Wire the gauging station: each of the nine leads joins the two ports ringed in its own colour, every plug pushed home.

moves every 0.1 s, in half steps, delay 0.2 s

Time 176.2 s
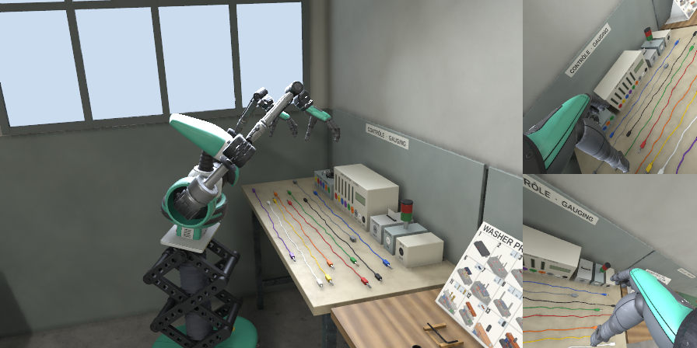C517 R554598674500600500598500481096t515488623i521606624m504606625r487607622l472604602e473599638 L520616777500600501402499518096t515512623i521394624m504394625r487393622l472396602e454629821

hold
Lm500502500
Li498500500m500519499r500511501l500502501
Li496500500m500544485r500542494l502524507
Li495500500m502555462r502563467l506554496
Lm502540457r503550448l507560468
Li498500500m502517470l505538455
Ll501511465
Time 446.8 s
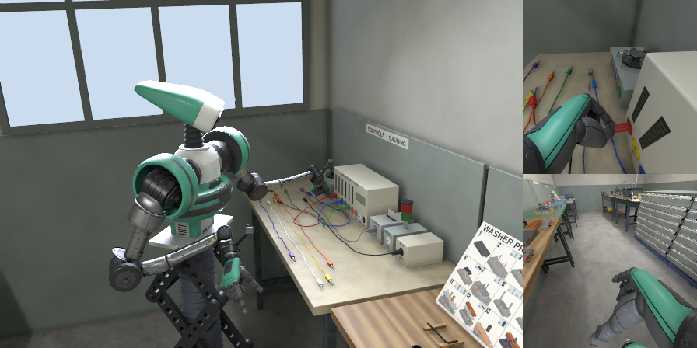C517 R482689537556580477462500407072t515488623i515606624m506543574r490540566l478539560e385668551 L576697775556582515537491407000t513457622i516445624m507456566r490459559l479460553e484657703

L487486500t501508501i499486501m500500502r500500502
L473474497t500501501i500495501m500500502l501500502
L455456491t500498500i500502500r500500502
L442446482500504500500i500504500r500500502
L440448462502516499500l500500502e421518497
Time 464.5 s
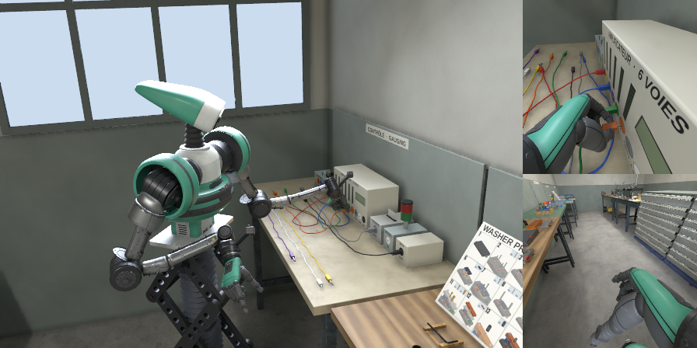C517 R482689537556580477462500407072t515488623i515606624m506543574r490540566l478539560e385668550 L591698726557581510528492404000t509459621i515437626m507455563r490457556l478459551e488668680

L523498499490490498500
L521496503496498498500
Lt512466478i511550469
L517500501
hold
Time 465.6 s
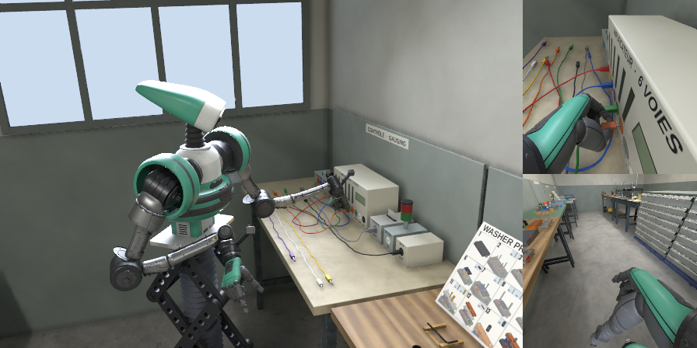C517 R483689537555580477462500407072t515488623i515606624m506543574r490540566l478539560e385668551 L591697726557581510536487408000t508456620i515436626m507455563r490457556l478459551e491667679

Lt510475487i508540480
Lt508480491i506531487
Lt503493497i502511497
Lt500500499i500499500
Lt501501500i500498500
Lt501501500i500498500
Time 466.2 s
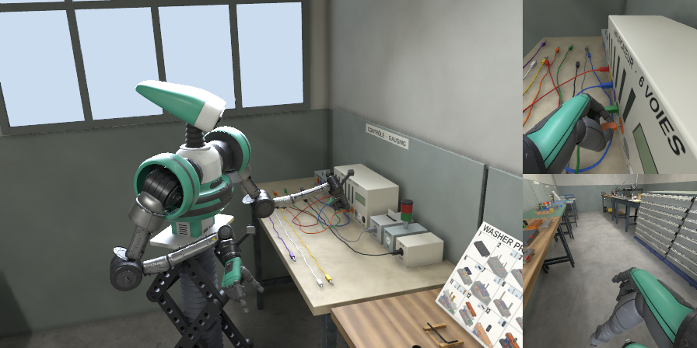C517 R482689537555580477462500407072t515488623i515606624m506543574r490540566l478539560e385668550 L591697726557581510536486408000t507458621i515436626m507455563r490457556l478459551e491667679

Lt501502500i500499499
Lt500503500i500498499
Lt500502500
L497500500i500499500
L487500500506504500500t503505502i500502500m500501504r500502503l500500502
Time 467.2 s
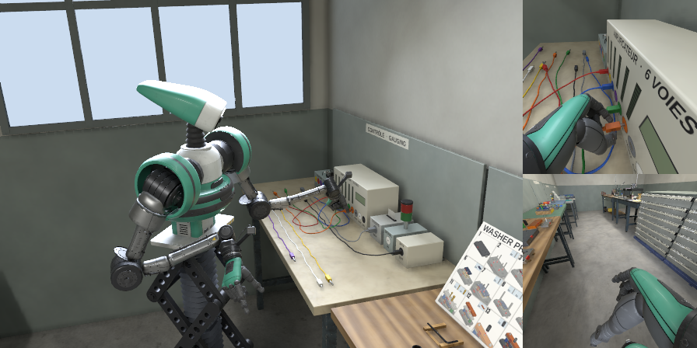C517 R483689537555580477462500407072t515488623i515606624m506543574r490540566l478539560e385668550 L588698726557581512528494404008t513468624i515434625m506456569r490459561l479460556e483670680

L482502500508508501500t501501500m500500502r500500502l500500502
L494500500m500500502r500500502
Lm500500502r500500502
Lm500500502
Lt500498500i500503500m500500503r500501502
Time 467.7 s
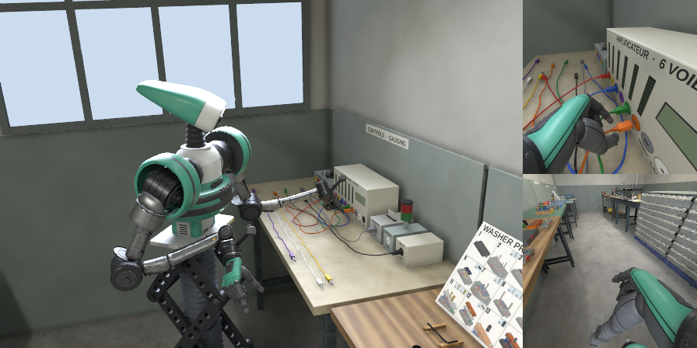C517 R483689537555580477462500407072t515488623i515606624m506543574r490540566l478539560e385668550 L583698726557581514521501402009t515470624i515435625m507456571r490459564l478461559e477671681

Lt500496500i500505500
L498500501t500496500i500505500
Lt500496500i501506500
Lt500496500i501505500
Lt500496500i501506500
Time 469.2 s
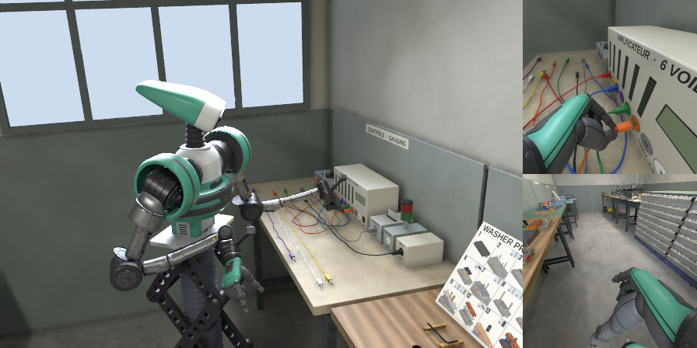C517 R482689537556580477462500407072t515488623i515606624m506543574r490540566l478539560e385668550 L584698726557581514525499403000t514458623i517450625m507456570r490460561l479460555e480671680

Lt505475487i506529483m500500497l500499498
Lt506474487i507530482m500500497r500499498l500499498
Lt506473486i507531481m500500497
L523510502m500499498l500499499
L526512499499498498500i507532481r499499499
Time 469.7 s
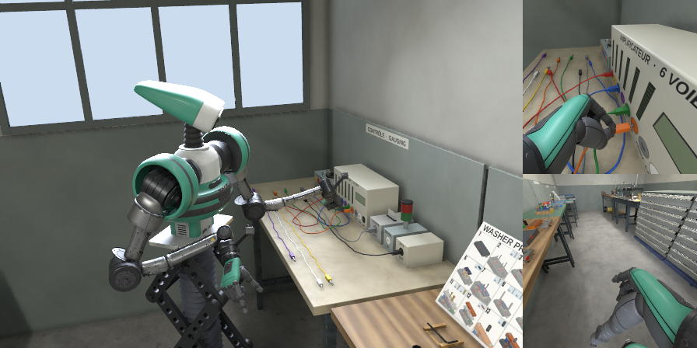C517 R482689537556580477462500407072t515488623i515606624m506543574r490540566l478539560e385668550 L584697726556582514529496404000t513456622i517449625m507456565r491460558l478459552e482670680

L530514495497496497500m500499499
L533510501r500499499
L532508507497502497500r500498499e518490508
L532510507t507474486
L531514502499502498500
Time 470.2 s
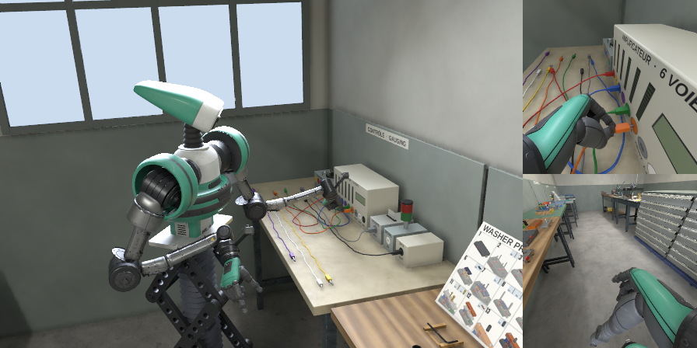C517 R482689537556580477462500407072t515488623i515606624m506543574r490540566l478539560e385668550 L585697726556582515532495405000t512455621i517448625m507455563r490458557l478458551e484670679

hold
hold
hold
hold
L530514501496500498500
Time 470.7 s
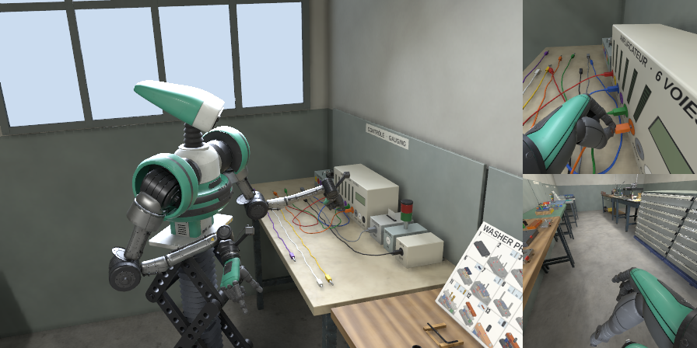C517 R482689537556580477462500407072t515488623i515606624m506543574r490540566l478539560e385667550 L586697726556581515532495406000t512455621i517448625m507455563r490457556l478458551e485669680

L534514500496498498500
L534514500496498498500
hold
hold
hold
Lt506483492i505523488m500500502r500501502l501501501
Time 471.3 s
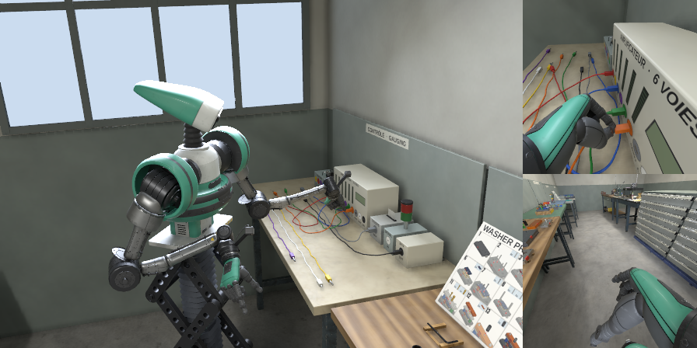C517 R482689537556580477462500407072t515488623i515606624m506543574r490540566l478539560e385667550 L587697726556582515535493407000t512455621i517448625m507455563r490457556l478458551e487669679

Lt504502500i501503497m500501504r500501504l500501503
Lt503515503i499488500m500503508r500503507l500502504
Lt503517503i498486500m500501508r500502507l501502506
Lt504518504i499486501r500501505l501502505
L523512502t502510502i498487502m499499503
Lt500503500i498488502m499500502r500500502l500500502
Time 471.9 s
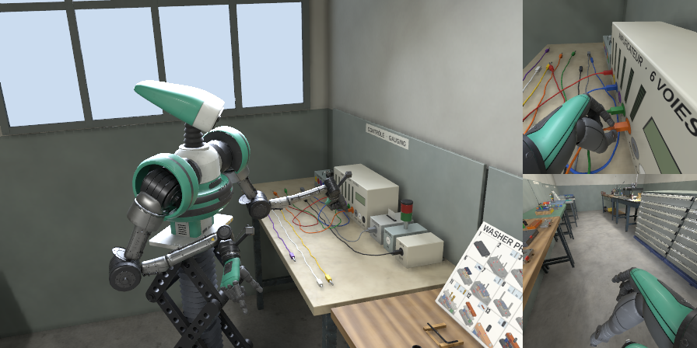C517 R482689537556580477462500407072t515488623i515606624m506543574r490540566l478539560e385667550 L588697725556582514535493406006t515470624i516441623m507456572r490460565l479461558e488669679

Lt500499500i499488503r500500501
Lt500499500i499488503m500500501
Li500499501
Li500504500
Li500505500
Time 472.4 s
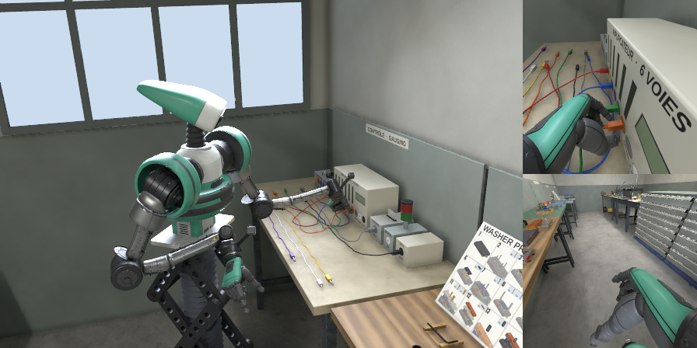C517 R483690537555580477462500407072t515488623i515606624m506543574r490540566l478539560e385667551 L591699726556582514534492406014t515472625i515429626m506456574r490460566l479461560e489668679

Li500505500
hold
L494496500t500502500i500500499
L483484496
L464468492
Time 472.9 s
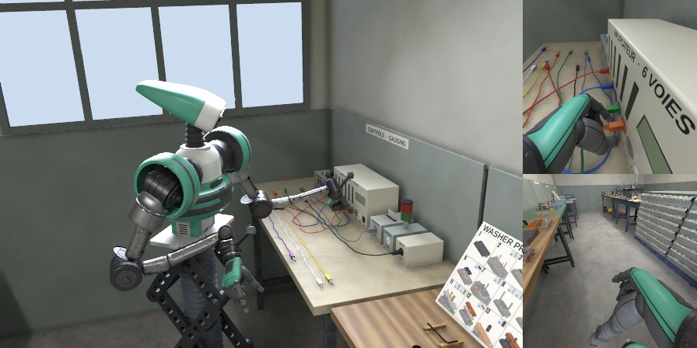C517 R483689537555580477462500407072t515488623i515606624m506543574r490540566l478539560e385667550 L590698726557581514534492406012t515472625i515434626m506456574r490460566l479461560e488668679

L447454488502502499500
L436446481502508499500
L433448471502520499500e424516510
L438460456502532499500e415514512
L451476437502538499500e417510505
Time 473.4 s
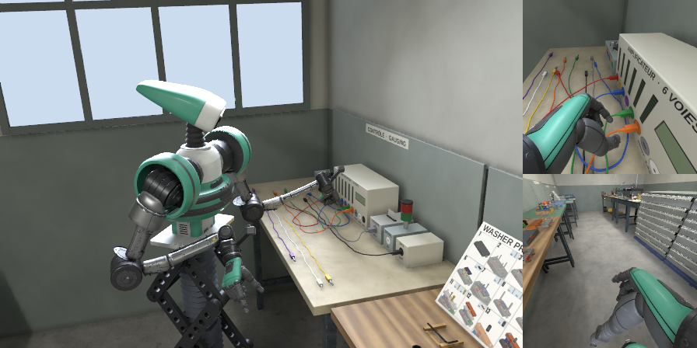C517 R483689537555580477462500407072t515488623i515606624m506543574r490540566l478539560e385667550 L577687722558581511528493404014t515474625i515433625m506456575r490460566l479461560e475672679

L463490424503538500500e428506499
L472498416503538500500e432498504
L476504415502538499500e436490521
L479506415502538499500e441484533
L481508416500538500500e450484528
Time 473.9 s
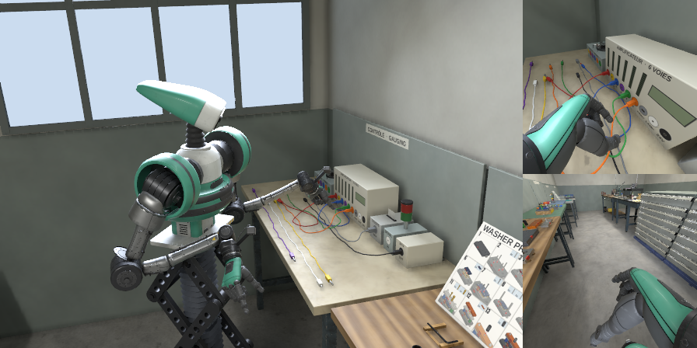C517 R483689537555580477462500407072t515488623i515606624m506543574r490540566l478539560e385667551 L567684702559580492495495400014t515474625i515433625m506456575r490460566l479461560e456673682

L481506416500540500500e456486517
L481506416502540499500e458488513
L481506414502538499500e464488513
L481506414502538499500e469488511
L482506415502538499500e472492501
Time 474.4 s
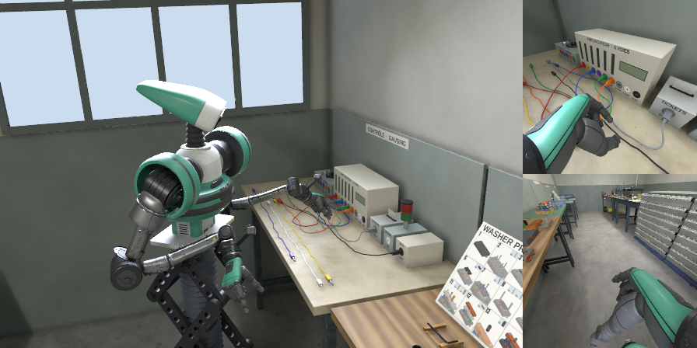C517 R483690537555580477462500407072t515488623i515606624m506543574r490540566l478539560e385668550 L561686679553580474461496408014t515474625i515433625m506456575r490460566l479461560e445669686

L481508416502538499500
L482506415502538499500
L482506415500540500500
L484506414499540498500e502490524
L482506415502538499500e508492525
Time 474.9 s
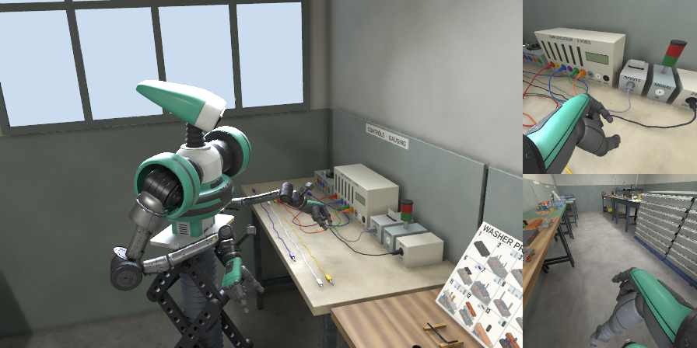C517 R483689537555580477462500407072t515488623i515606624m506543574r490540566l478539560e385667550 L556688658544581460435498424014t515474625i515433625m506456575r490460566l479461560e440667687

L481506414502538499500e514494522
L482504412502538499500e521496519
L484506414500538500500e528498518
L484506414502538499500e534500515
L484508414502538499500
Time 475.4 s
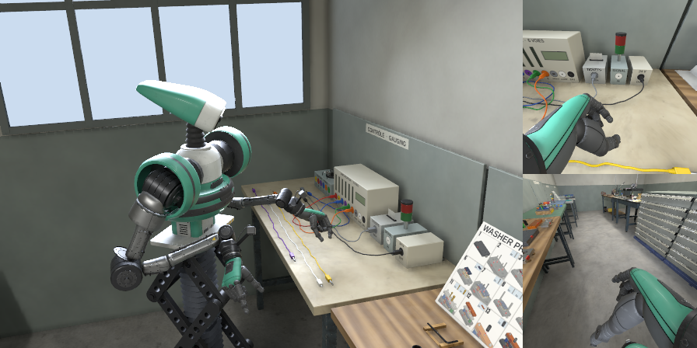C517 R483689537555580477462500407072t515488623i515606624m506543574r490540566l478539560e385668550 L550690633527581448412499453014t515474625i515433625m506456575r490460566l479461560e445666693

L484512414502538499500
L485520415500536500500
L488528425500528500500
L493538443500514500500
L497538460500506500500
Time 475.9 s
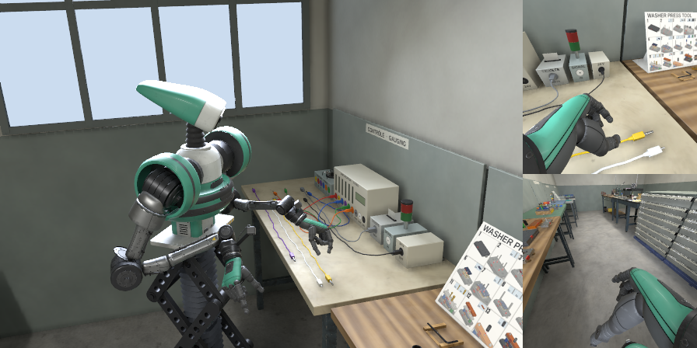C517 R483689537555580477462500407072t515488623i515606624m506543574r490540566l478539560e385668550 L545694611511581443402500482014t515474625i515433625m506456575r490460566l479461560e454668693

L500534476
L501522489
L500510497
L500502500
hold
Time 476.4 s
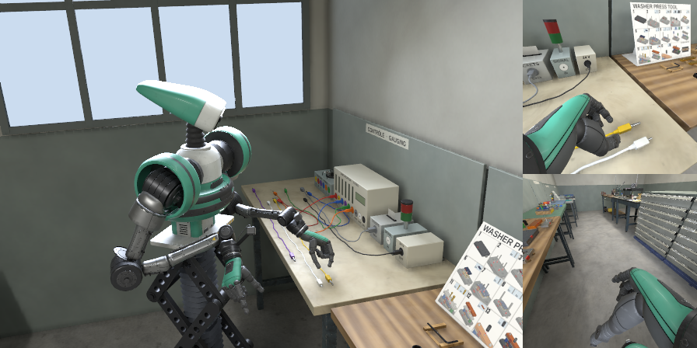C517 R483689537555580477462500407072t515488623i515606624m506543574r490540566l478539560e385668550 L545701605509582443401501485014t515474625i515433625m506456575r490460566l479461560e455670689

hold
L504508489500496500500
L509516479500494500500
L512526471500494500500
L511530472500494500500
L506528479
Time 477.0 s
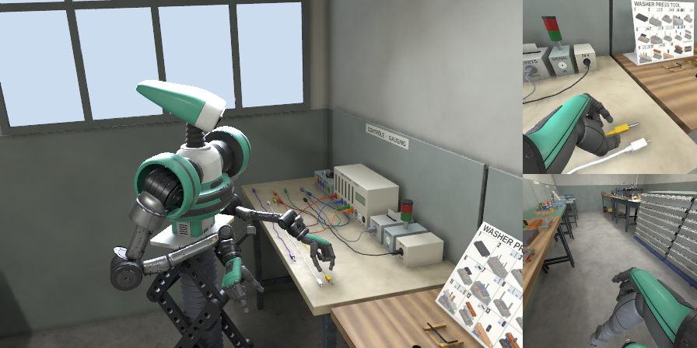C517 R483689537555580477462500407072t515488623i515606624m506543574r490540566l478539560e385668550 L546704602511581443402501482014t515474625i515433625m506456575r490460566l479461560e455672684

L502520487
hold
hold
hold
Lt500494500i500503501
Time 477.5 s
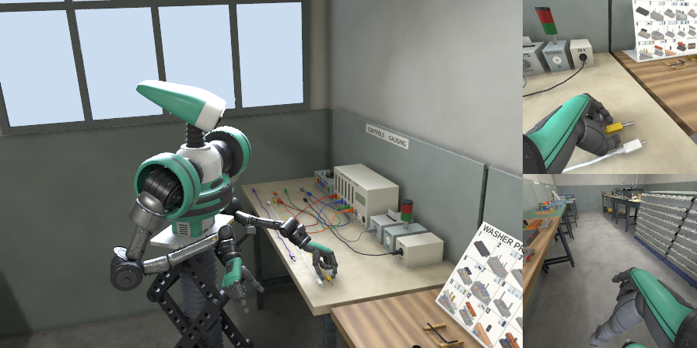C517 R483689537555580477462500407072t515488623i515606624m506543574r490540566l478539560e385668550 L547709598512581443402501480014t515474625i515433625m506456575r490460566l479461560e455673679

L500500500
Lt500494500i500505500
Lt500495500i501507500
Lt500495500i501507500
Lt499495500i500506500
Lt500495498i501506498
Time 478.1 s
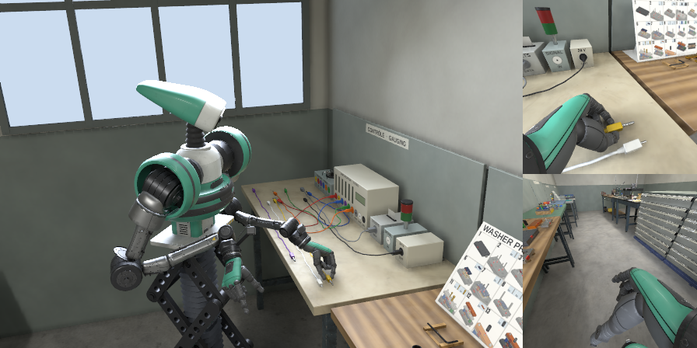C517 R483689537555580477462500407072t515488623i515606624m506543574r490540566l478539560e385668550 L547709598512581443402501480003t516467625i516440626m506456575r490460566l479461560e455673679

Lt501485495i503515494m500500497r500499498l500500498
Lt502477491i504523490r500500497
Lt501485494i502515494m500500497r500500497l501500497
Lt501488496i499511496m500500497r500500497
Lm500500497r500500497l501499497
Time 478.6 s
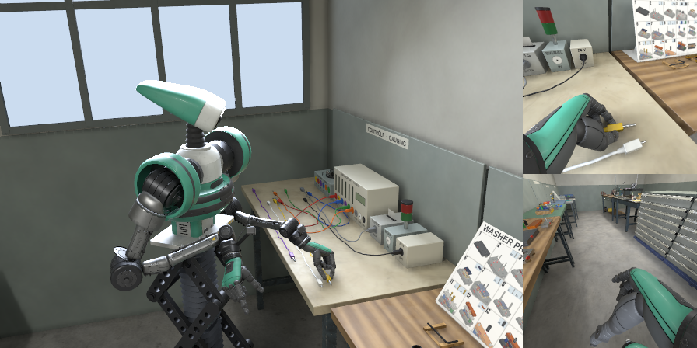C517 R483689537555580477462500407072t515488623i515606624m506543574r490540566l478539560e385668550 L547709598512581443402501480001t515465624i520442626m506456572r490460564l479461558e455673680

Lt503489497m500500497r500500497
Lm500500497r500500497l500500498
Lm500500497r500500497l500500498
L500496500
L500484500t501488496m500500497r500499498l500499498e507498508
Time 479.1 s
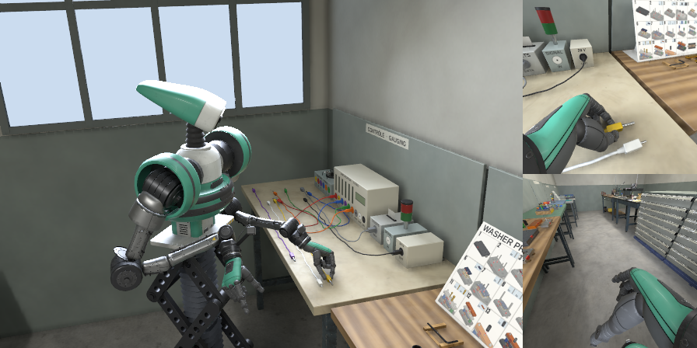C517 R483689537555580477462500407072t515488623i515606624m506543574r490540566l478539560e385668550 L547709598512581443402501480002t516466624i516442626m506456567r490460559l479460554e455673679

L500466500
L501442504499496498500
L502428514500490500500m500499498r499499499l500499499
L502436546500482500500
L504458581500476500500t501486496i502514495r500499499
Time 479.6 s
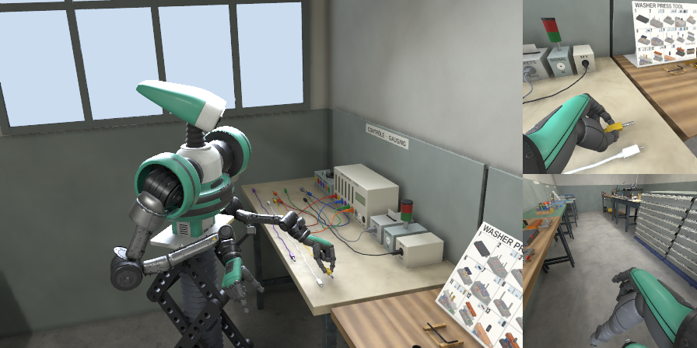C517 R483689537555580477462500407072t515488623i515606624m506543574r490540566l478539560e385668550 L547698600514581443403501477002t516465624i516441626m506455564r490459557l479459552e455673680

L504478602500472500500t502483494i503517493r500498499e459484532
L506488608500470500500t502481493i504519492e459482532
L506494608500468500500t502478492i504521491e457480527
L506494608500470500500t502476490i503523489
L506494605500470500500t503475489i501524488
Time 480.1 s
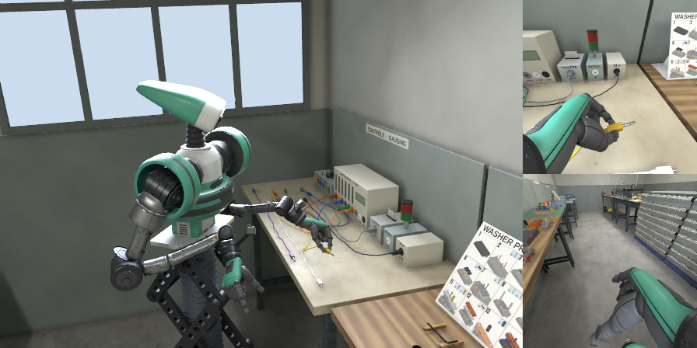C517 R483689537555580477462500407072t515488623i515606624m506543574r490540566l478539560e385668550 L549692624527581448411501454001t516465624i519442626m506455563r490457556l478458551e446669687

L506494605501470502500t505476490i500524488
L506494605503468500500t507476490e468486506
L506494605502468499500t507479492i502521491e474488507
L506494605500470500500t506476490i504523490
L506494605500470500500t503478491i503521491
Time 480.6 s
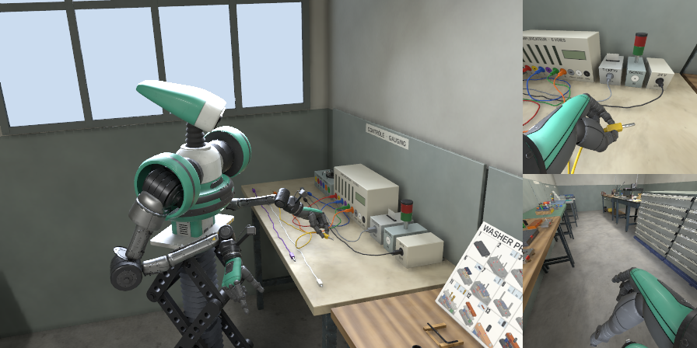C517 R483689537555580477462500407072t515488623i515606624m506543574r490540566l478539560e385667550 L552690650539581457425501434001t516465624i516442625m506455563r490457556l478458551e438666689

L506494605500470500500t501486495i501514495
L506494605500470500500t500488496i502512496e494496500
L506492605503468500500t500489496i501511496e503498503
L508492604503468500500e507502502
L508494604500468500500t500488496i502513495e511506501
